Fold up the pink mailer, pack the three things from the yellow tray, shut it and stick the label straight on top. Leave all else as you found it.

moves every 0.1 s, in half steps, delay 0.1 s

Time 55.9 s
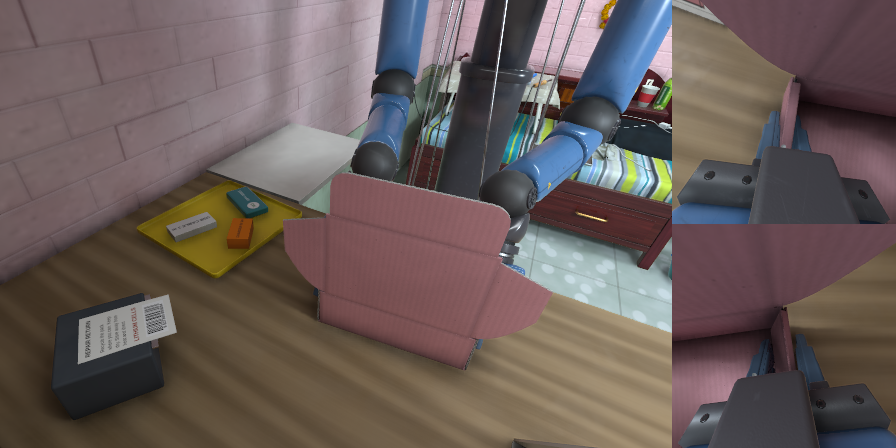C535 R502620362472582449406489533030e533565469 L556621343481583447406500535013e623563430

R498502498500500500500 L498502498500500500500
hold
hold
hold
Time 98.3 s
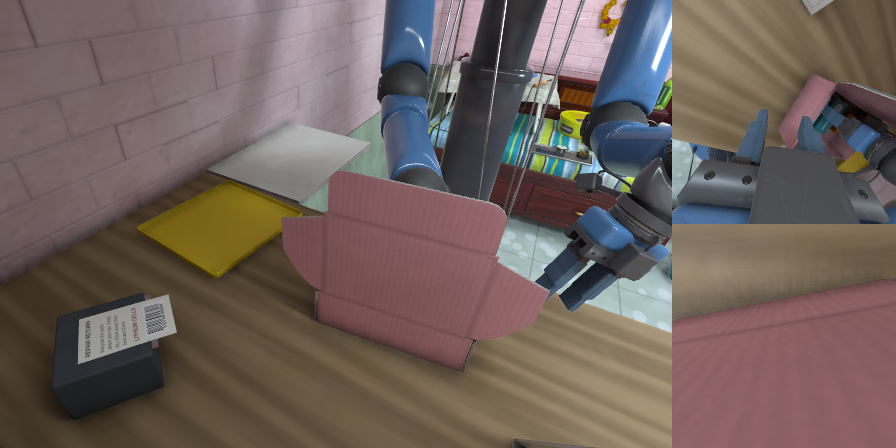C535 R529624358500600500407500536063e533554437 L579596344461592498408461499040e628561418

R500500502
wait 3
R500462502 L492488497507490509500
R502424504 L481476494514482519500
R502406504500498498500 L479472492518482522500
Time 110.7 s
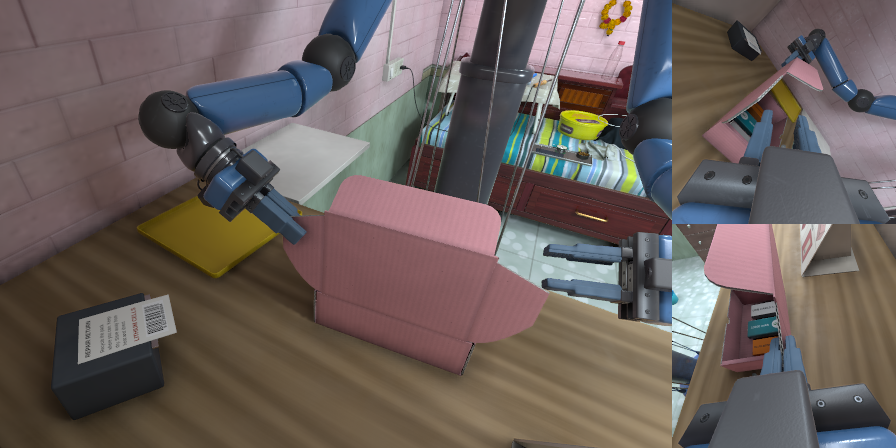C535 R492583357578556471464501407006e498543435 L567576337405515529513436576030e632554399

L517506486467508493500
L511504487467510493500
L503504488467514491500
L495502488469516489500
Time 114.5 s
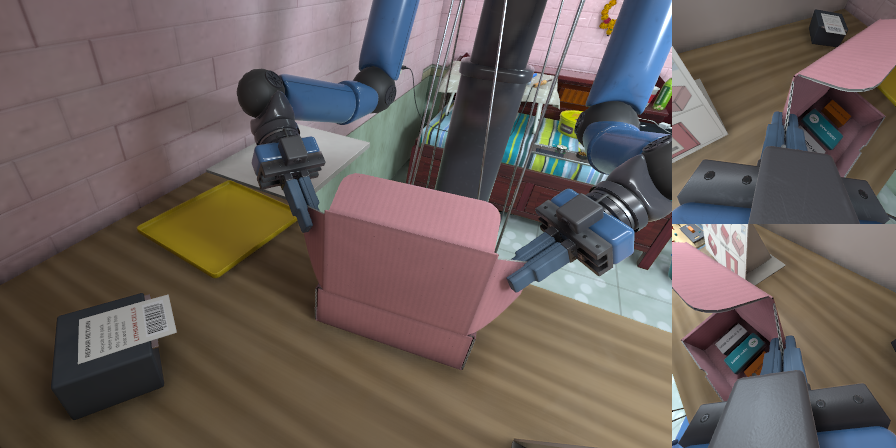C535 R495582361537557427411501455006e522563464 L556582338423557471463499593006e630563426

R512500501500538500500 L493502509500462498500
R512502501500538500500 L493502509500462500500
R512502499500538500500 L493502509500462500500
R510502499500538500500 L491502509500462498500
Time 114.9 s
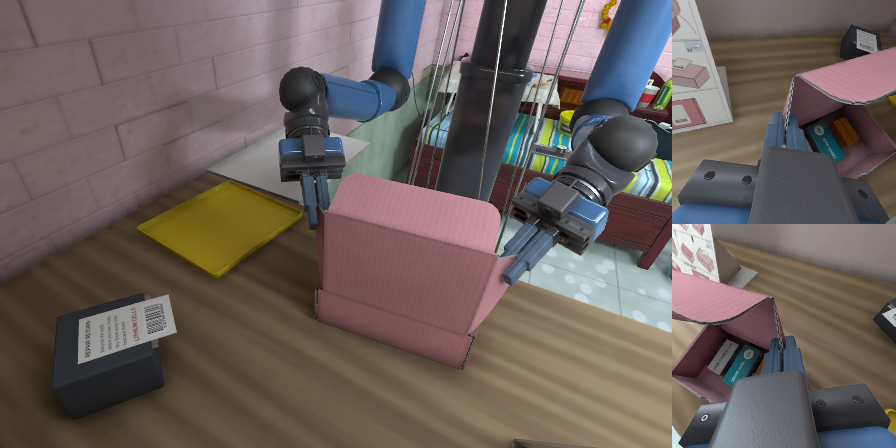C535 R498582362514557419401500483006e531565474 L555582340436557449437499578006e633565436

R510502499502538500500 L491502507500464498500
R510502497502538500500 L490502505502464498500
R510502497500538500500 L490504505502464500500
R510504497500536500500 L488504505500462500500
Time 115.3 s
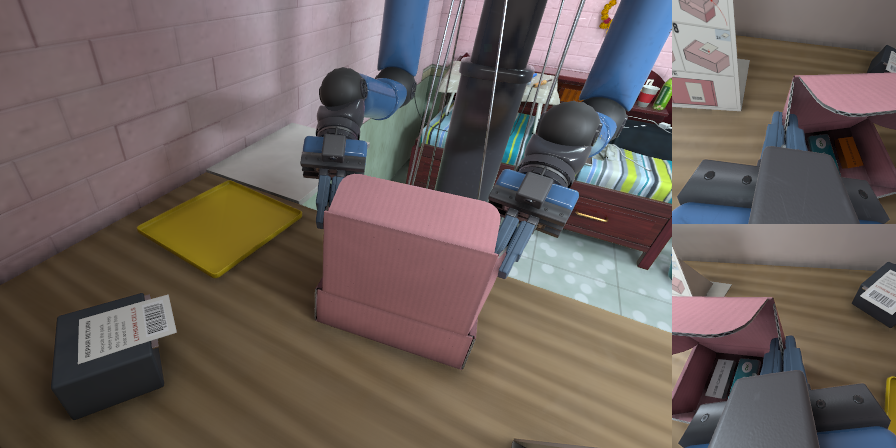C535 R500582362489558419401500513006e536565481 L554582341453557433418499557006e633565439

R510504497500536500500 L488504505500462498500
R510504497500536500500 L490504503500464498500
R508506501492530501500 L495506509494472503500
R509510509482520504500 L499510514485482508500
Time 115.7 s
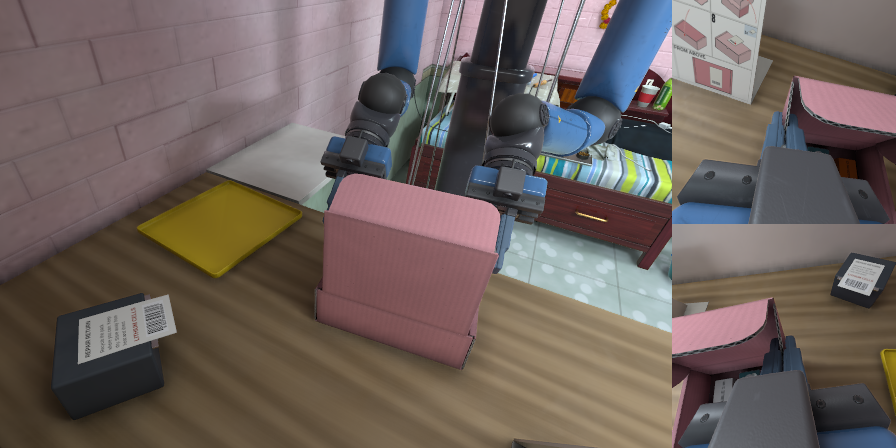C535 R502582361467556424408499540006e536565483 L552582342474556421405500531006e629565437

R508512521475510509500 L506514521475490511500
R509516527469504511500 L511516527471496511500
R509516525469500511500 L511518525471500511500
R508516521473500509500 L510516521473500511500
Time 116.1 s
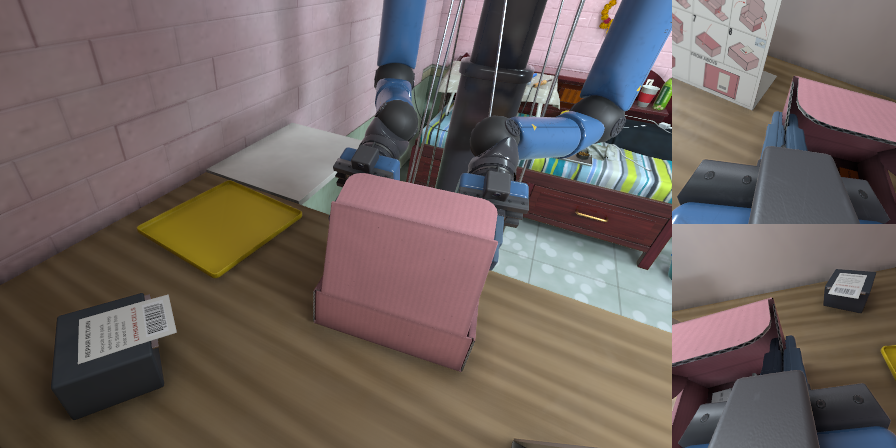C535 R504585366458536417411501546006e537564493 L553584348476536410403498525006e634565442

R508514517475500507500 L508516517477500511500
R506514515477500507500 L506516515479500510500
R505514513481500506500 L505516513481500508500
R506512515481500506500 L505514513483500508500
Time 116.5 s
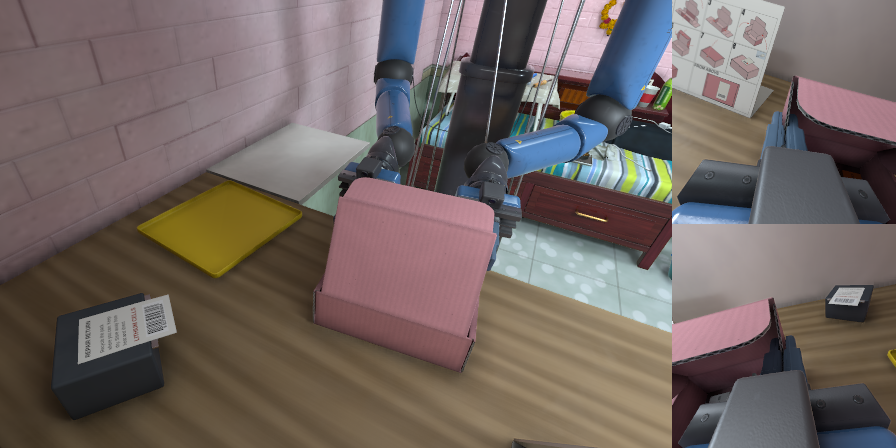C535 R506588370457516411411503544006e537563500 L555587351473516405404496526006e640565445

R505514513481502506500 L507516513483500508500
R505514512481500506500 L507516511481500510500
R505516512481500506500 L505516512481500510500
R503510508486500503500 L503512510487500507500
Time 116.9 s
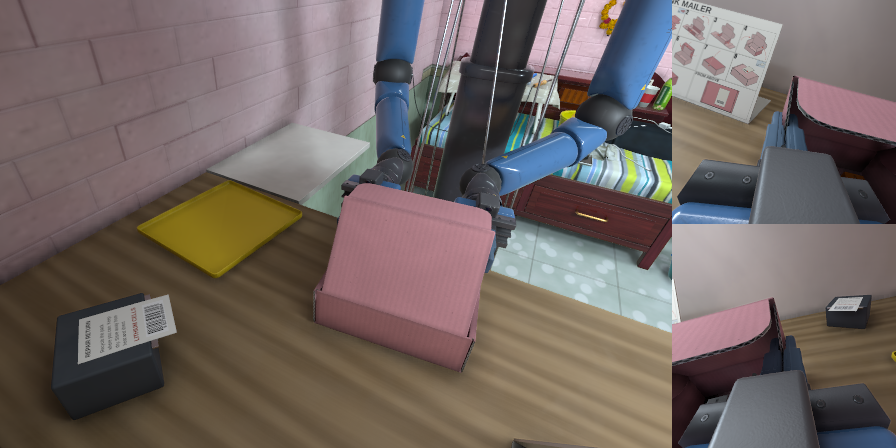C535 R507591373456500410410505544006e537563501 L556591354472500404404495528006e640565445

R502504504494498501500
hold
R500498500500500500500
hold
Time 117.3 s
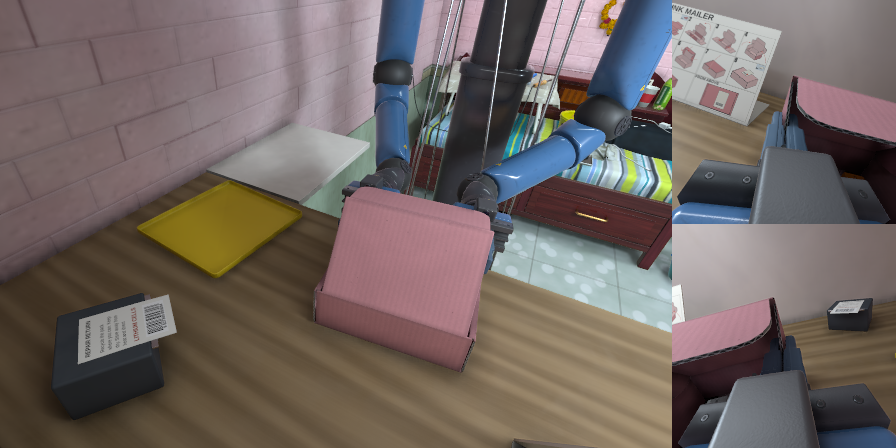C535 R507592374456495410410506543006e537563500 L556592355472495404404494528006e639565444

L502502500500500500514
hold
hold
hold
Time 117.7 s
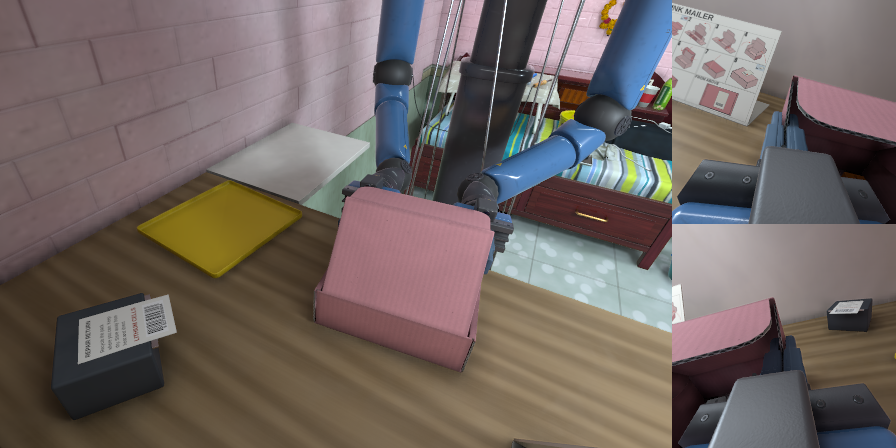C535 R507592374456495410410506543006e537563500 L556592355472495404404494528015e639565444

R500500502
L507496523
L520494558
L528494559508500497500
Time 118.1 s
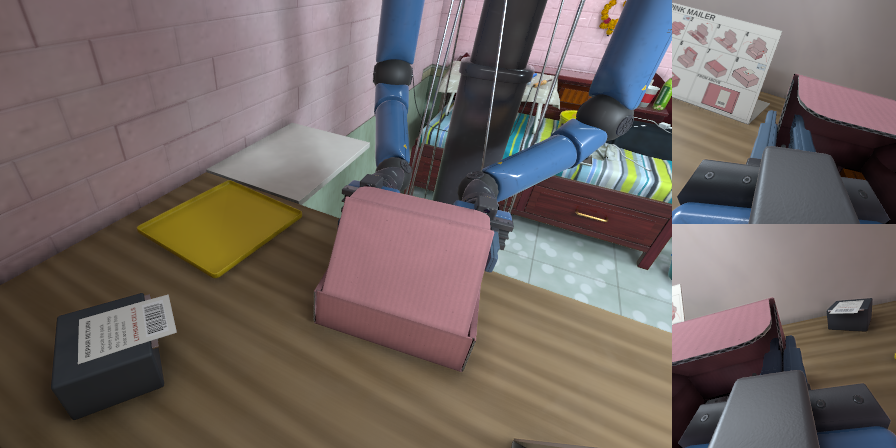C535 R507592374456495410410506543006e537563500 L557592359472496404404494528020e641565445

L529496531519502492500
L525498505527504487500
L522500496533506484500
L521498492535506484500
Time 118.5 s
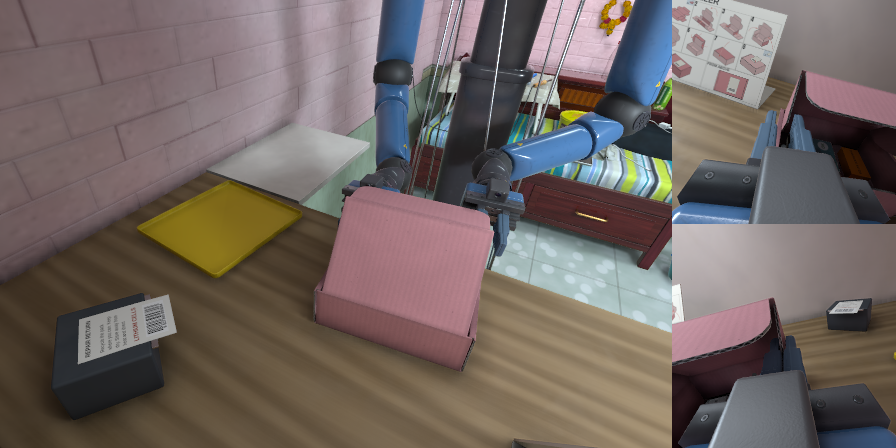C535 R507592374456495410410506544006e537563500 L563591365471513405404496529020e652564449

L521498492533506484500
L521500494533506484500
L519498494533508484500
L513498489527516487500
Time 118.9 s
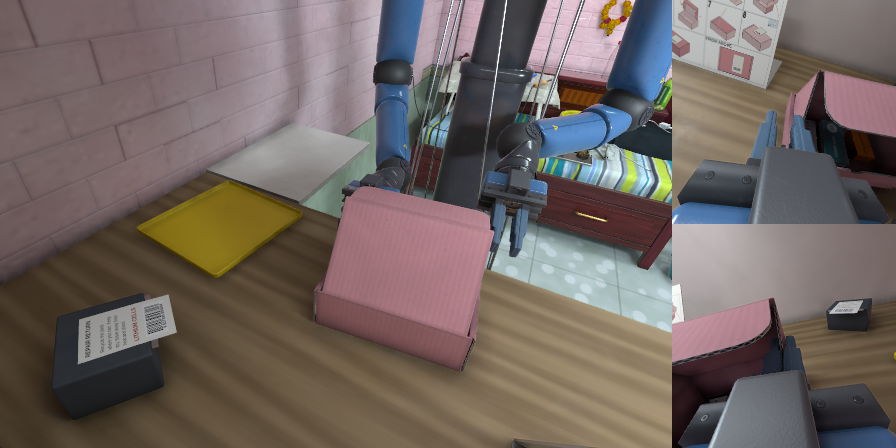C535 R507592374456495410410506543006e537563500 L568591363469540414406499533020e655563454

L504498481519526490500
L497498476509534493500
L493496475504538496500
L493494475504538498500
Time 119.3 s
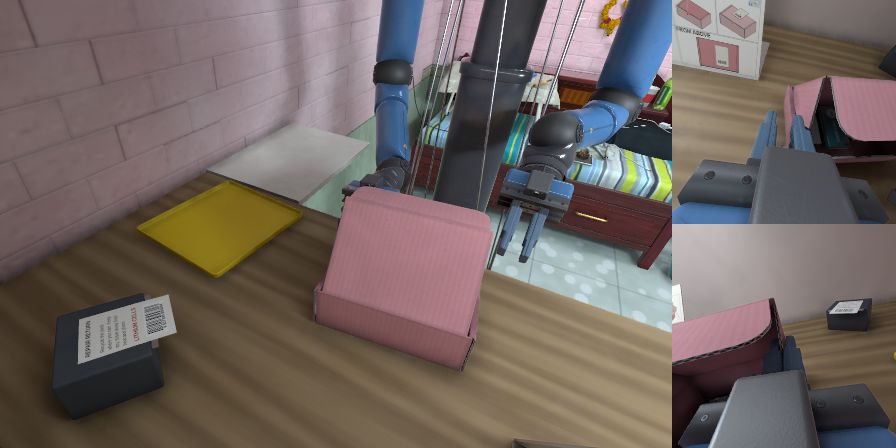C535 R507592374456495410410506543006e537563500 L569590359456552427415500552020e652563458

L493494477504538498500
L493494477502538498500
L491494477502538498500
L491494477502538498500
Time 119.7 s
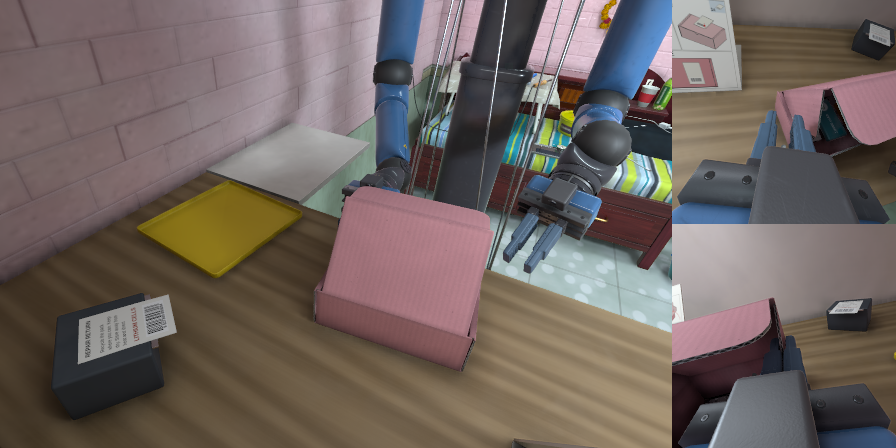C535 R507592374456495410410506543006e537563500 L568589353438554444433500574020e645564456

L494494479502538498500
L490494479502538500500
L486494477500538504500
L484494478501538506500
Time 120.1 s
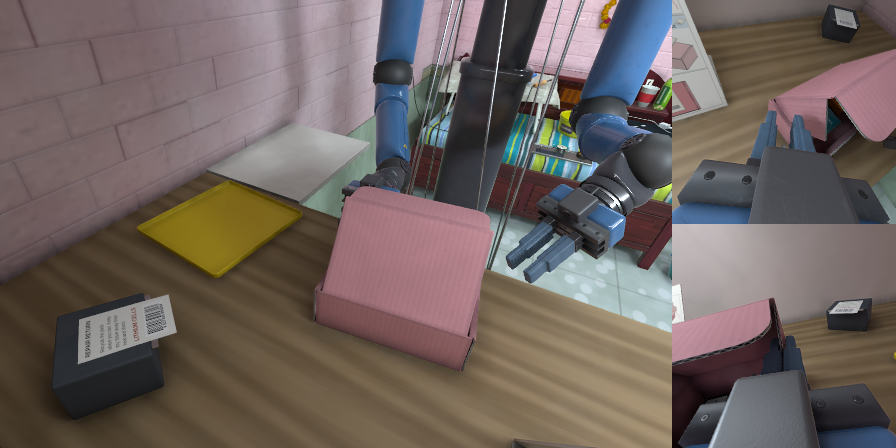C535 R507592374456495410410506543006e537563500 L566587348424555465457499590020e638565445

L482494478501538506500
L482494478499536506500
L482494480499536506500
L482494480501536506500
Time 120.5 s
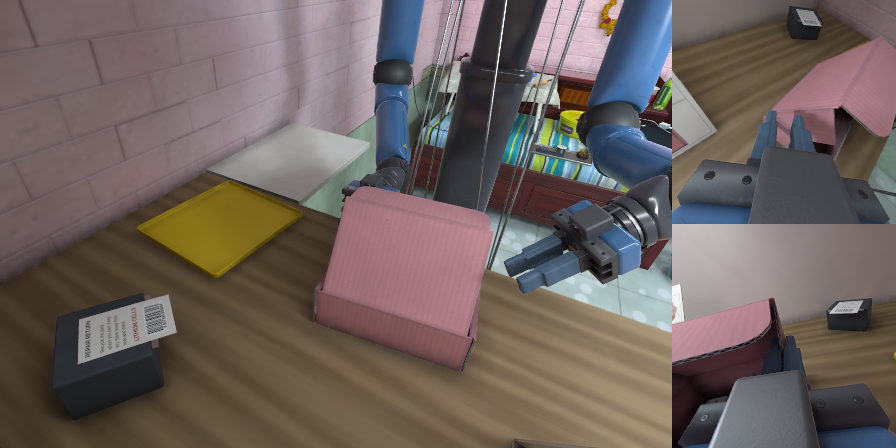C535 R507592374456495410410506543006e537563500 L562586343415551488485499599020e633564429

L484492478501536506500
L484494478501536506500
L484494480499536506500
L480494482499536506500
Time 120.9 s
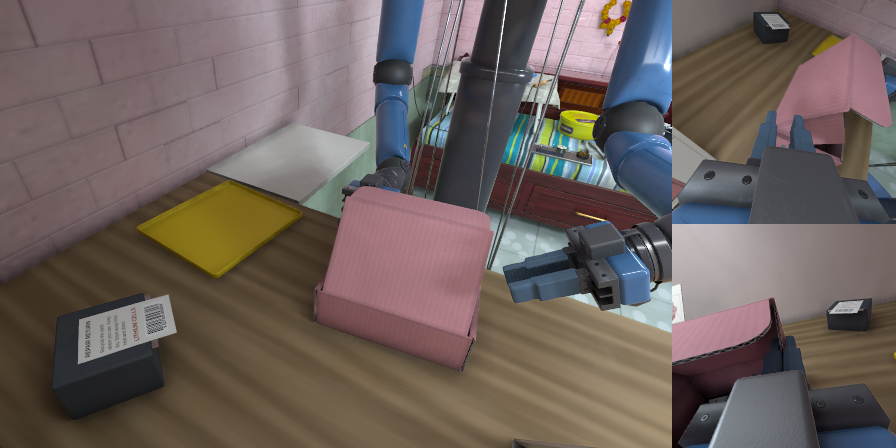C535 R507592374456495410410506543006e537563500 L558585338412546512513498599020e629559411

L474496487501534506500
L452500503501524506500
L422508526500512502500
L422516545
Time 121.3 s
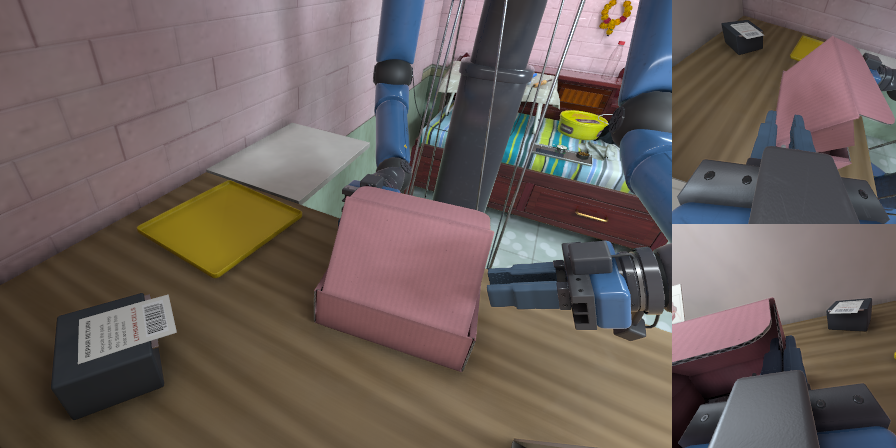C535 R507592374456495410410506543006e537563500 L549585337415542531534500594020e623550395

L443522548
L470520535
L490508515
hold
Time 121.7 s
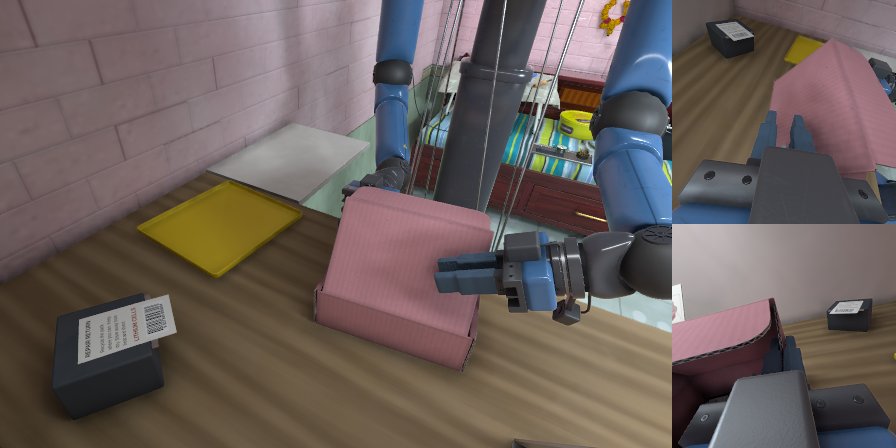C535 R507592374457495410410505543006e537563500 L538589346415543532535500594020e619552400

hold
R500500500500500500514
L502500504
L507502507
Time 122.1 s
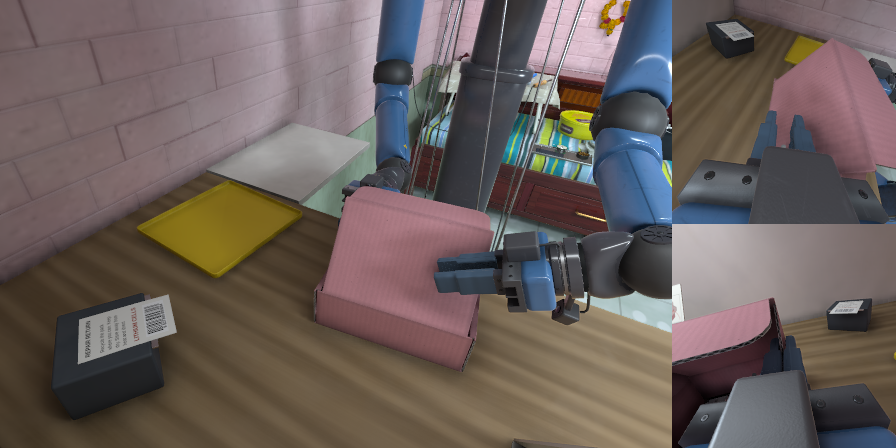C535 R507592374456495410410505543006e537563500 L538589346415542532535500594020e619552400

hold
R503498506
R514496533
R525496562502500498500
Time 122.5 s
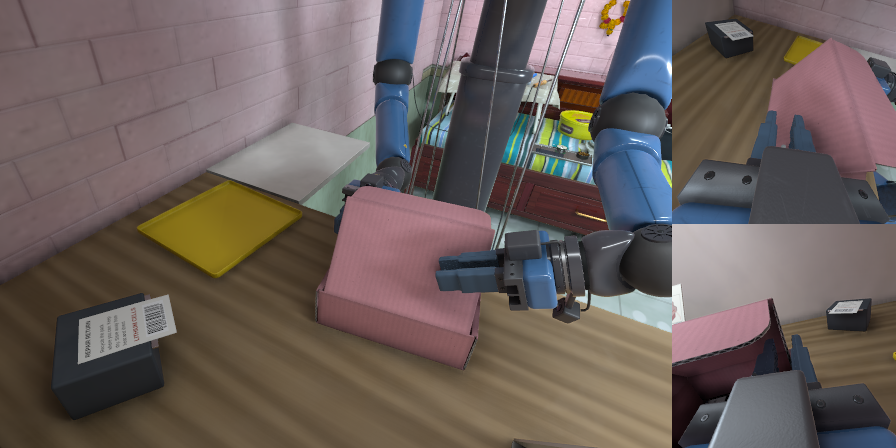C535 R508592375456495410410505543020e537563500 L539589346415542532535500594020e619553401

R527494567510498497500
R522490558521496494500
R517492544527494491500
R514492533529494491500
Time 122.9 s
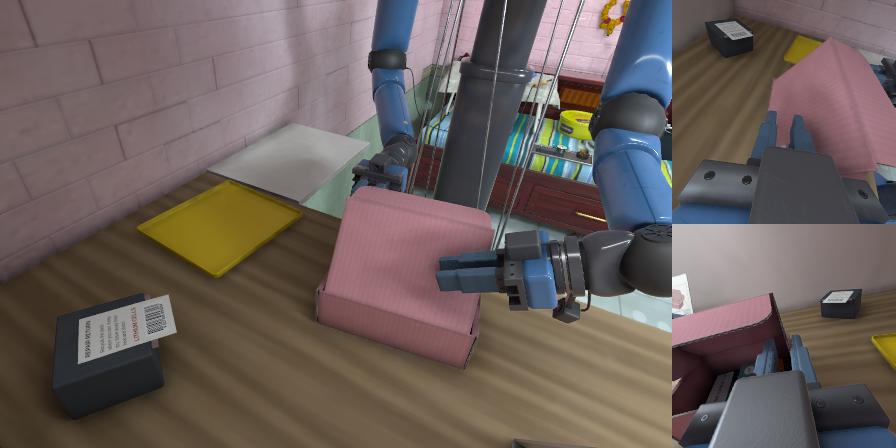C535 R513591389458508410409504542020e534558515 L539589347415542532535500594020e619553401

R513492529529494493500 L502504504498500498500
R513494529529494493500 L503508508497500494500
R515492529529494491500 L505514513497502492500
R519492524531494489500 L506516515497502490500
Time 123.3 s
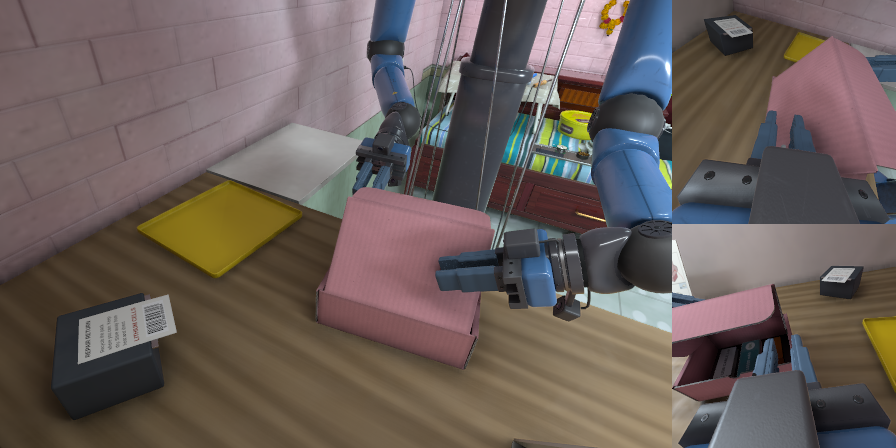C535 R516589396463530412408501539020e533554524 L539589347416545531535500594020e619554402

R525492511533494488500 L503514512497500492500
R534492494533496488500
R540492484533498488500
R542490479535500486500
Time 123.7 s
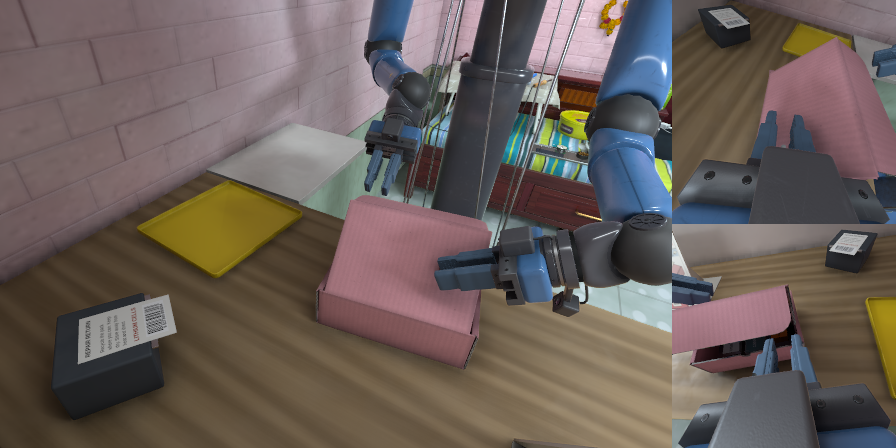C535 R522587397470554421407500536020e532554524 L540591349418548530535500594020e620555404

R542488477535500486500
R542488477533500486500
R540488480533500486500
R540488480535500488500
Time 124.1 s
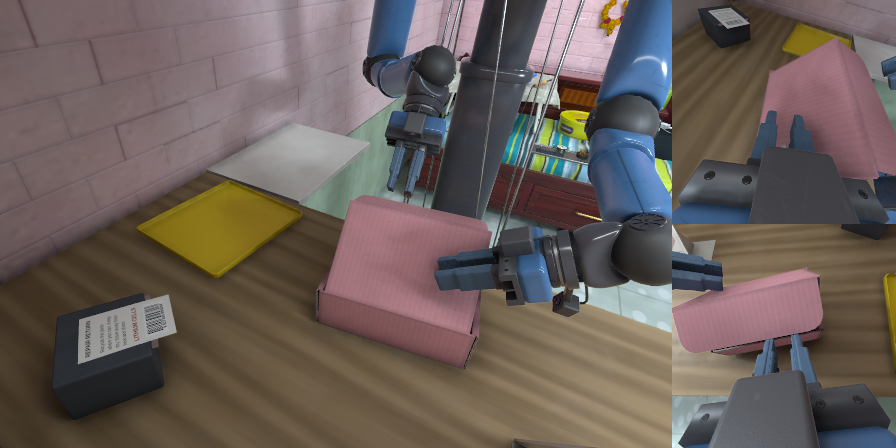C535 R532584393476574438406500535020e531561507 L540591349418548531535500594020e620555404

R540488480535500488500
R540486482533500486500
R531490487525500489500
R513494495
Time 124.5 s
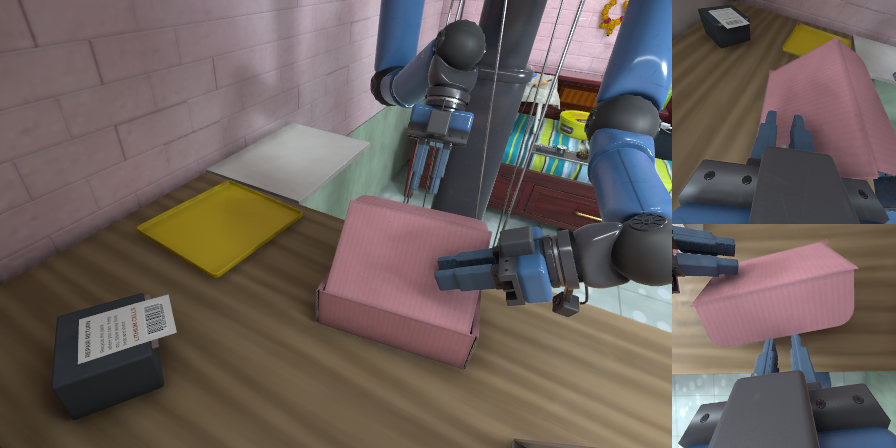C535 R541581388484589458406500535020e535565485 L540591349418548531535500594020e620555404

hold
hold
hold
R496530498500498500500 L502508504500498496500
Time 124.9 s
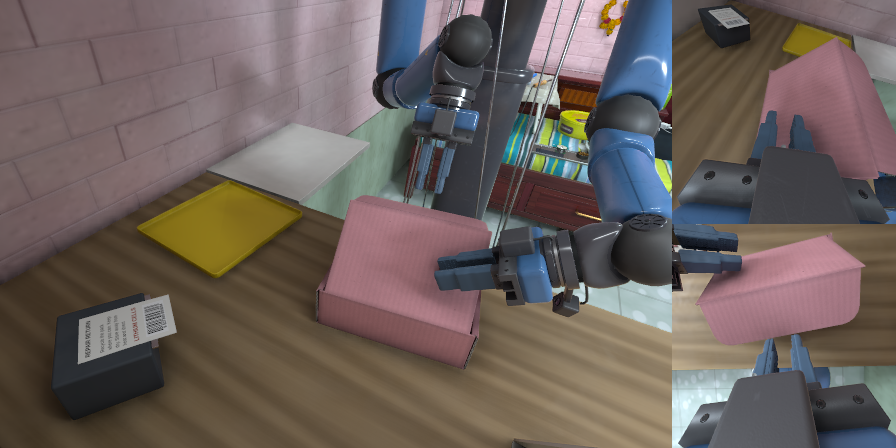C535 R541581388485591460406500535020e536565480 L540591349418548531535500594020e620555404

R493556495500496500500 L505512508497496492500
R493554493 L503510508
R495544488 L503508506
R494538483 L502506504500500496500
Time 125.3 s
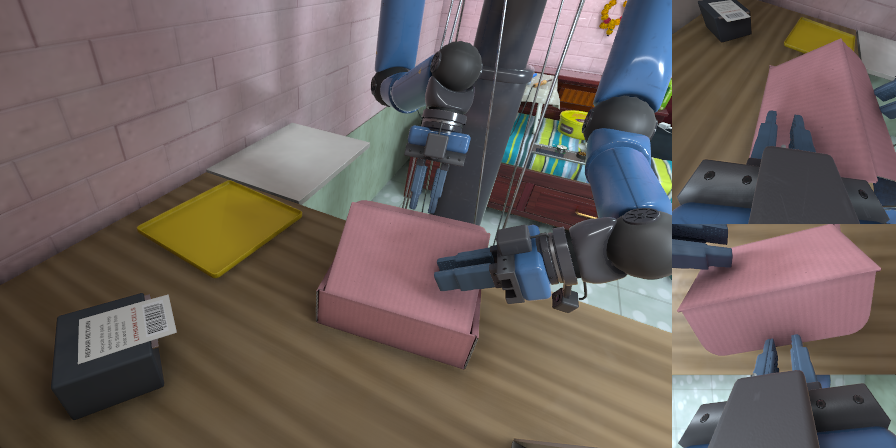C535 R540591387486591460406500533020e535565484 L540592350419551528533500594020e620556406

R492532479
R491528475 L500506502
R491524473 L500506502500500498500
R489518473
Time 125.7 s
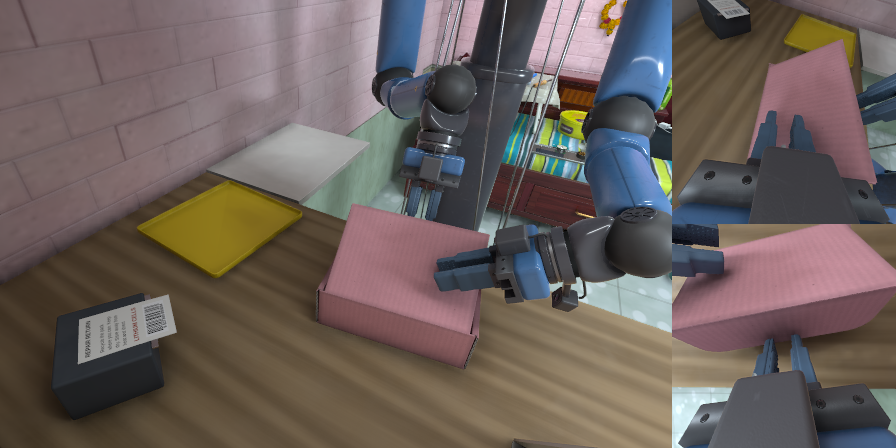C535 R538598382486591460406500533020e535565482 L540593351420552528533500594020e620556406

R489514473 L500506502498500496500
R494516483 L503512506497500494500
R499518494 L503518510497500490500
R500514502 L503522510497500488500
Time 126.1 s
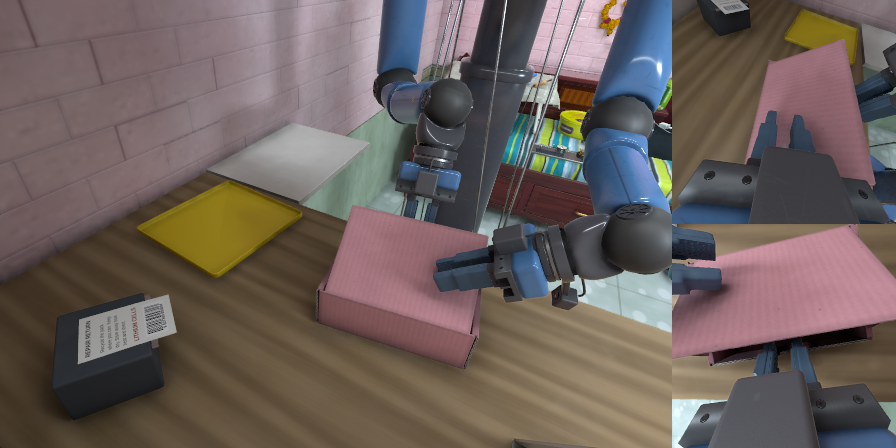C535 R537602378486591460406500533020e536565479 L540594351421555527533500594020e620556407

R503508506 L503524510495500487500
R505504510 L501530510494500485500
R505502512 L501530508494500485500
R503500508 L500522504
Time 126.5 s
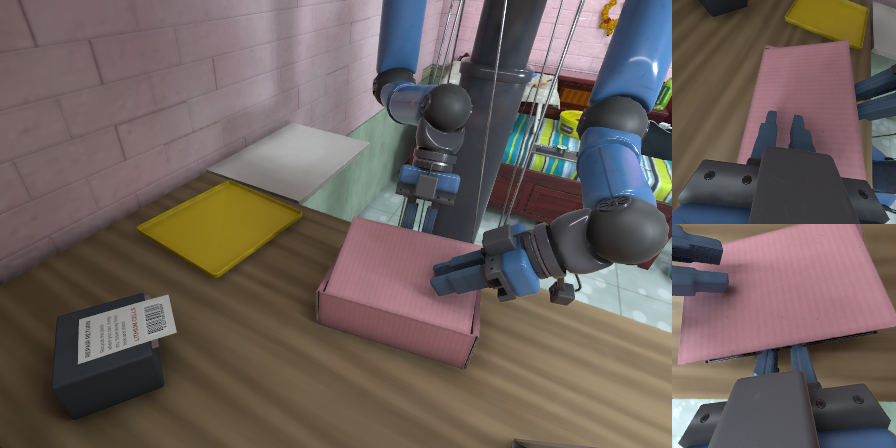C535 R538604380486591460406500533020e536565481 L541599353427563525533500595020e620557409

hold
L500508502
L500506502500502498500
R500498496500500500500
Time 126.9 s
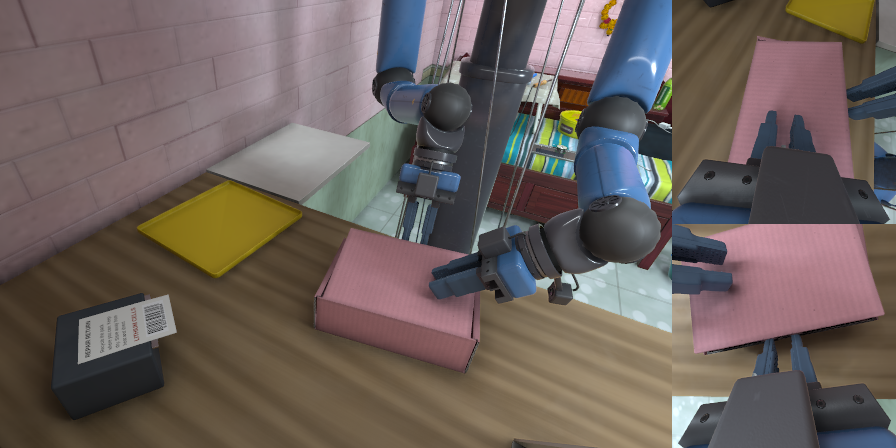C535 R538604381486591460406500533020e535565482 L541600354428565525533500594020e620557410

hold
R498500498
R500498502
R505488524500496500500
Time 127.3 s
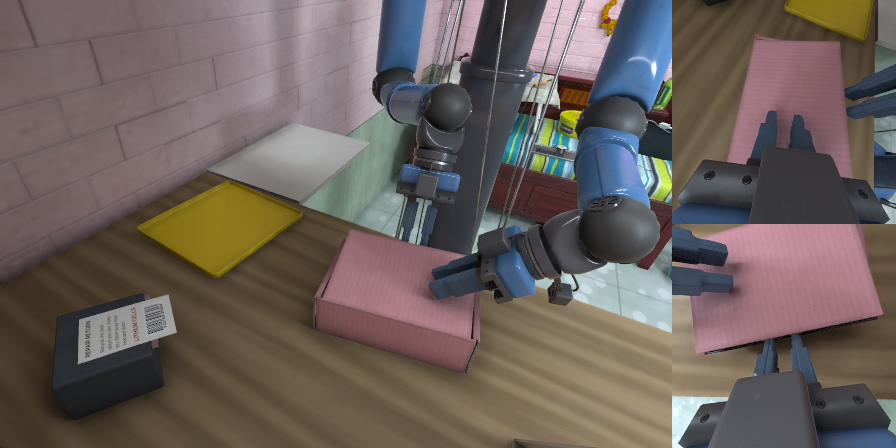C535 R538604381486591460406500533020e535565482 L541601354429566525533500594020e619557410

R508480541500492500500 L498504498
R506484534 L497514494497496494500
L495524492495494488500
L497528492497494490500
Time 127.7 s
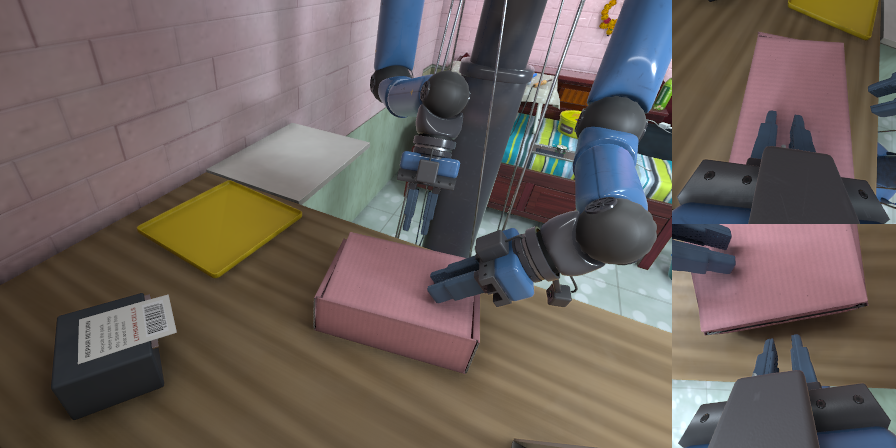C535 R539601387487591460405500530020e535565487 L541602353430568523532500595020e619557409

L499526492499496494500
L500518496
hold
hold
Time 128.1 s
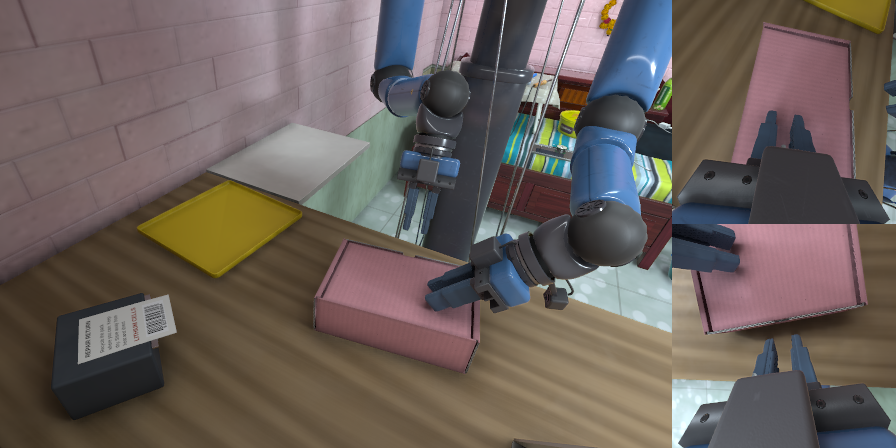C535 R539601387487591460405500530020e535565487 L540605351432570521530501595020e618556409

hold
hold
hold
R500502496
hold
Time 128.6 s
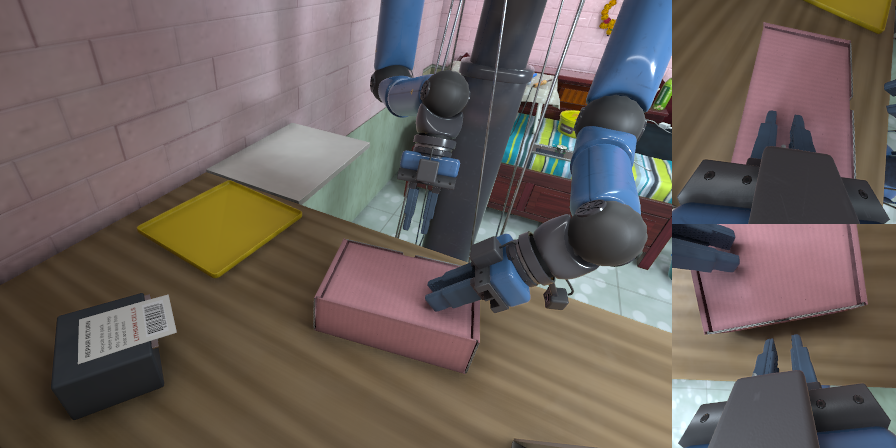C535 R539601387487591460405500530020e535565487 L540605351432570521530501595020e618556409

L500516502502500496500
hold
hold
R465490478503494512530 L501484492501500492508
R429480459507490525500 L504456479499500486500
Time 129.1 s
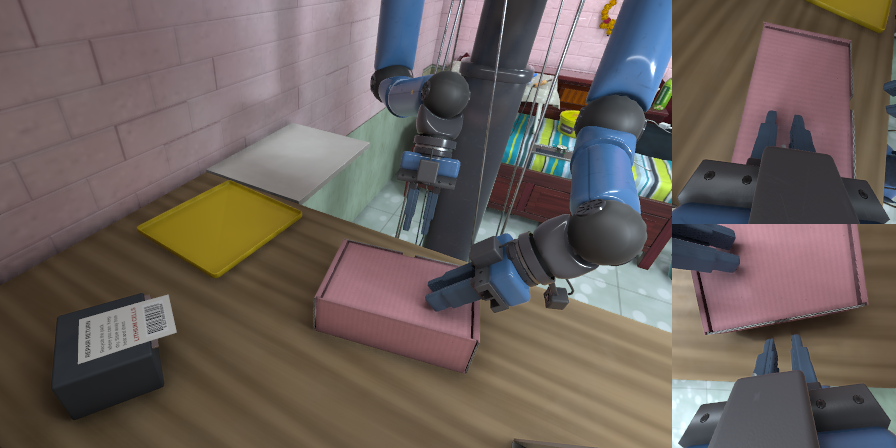C535 R539601387487591460405500530020e535565487 L540605351432570520530501595020e618556409

R413476453509488531500 L505442457494500479500
R411480453510488533500 L509454451491498473500
R409488455510488533500 L507474467494498483500
R409496459510486533500 L503492490
